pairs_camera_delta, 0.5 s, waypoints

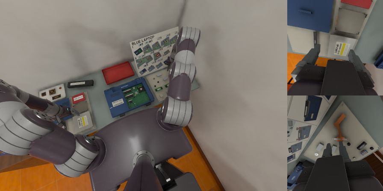R 225 -220 969, -1 41 91, 97 23 -9, 27. L -499 146 778, 1 40 91, 92 -37 16, 94. Base. Camera 873, 0 -40 -91

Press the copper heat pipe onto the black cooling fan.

R: position x=+26 y=-9 z=+27 rotation rx=+0.4 ry=-1.8 rz=-5.3 | L: position x=+0 y=+0 z=+0 | base forward=+0 left=+0 turn_left=+0.0
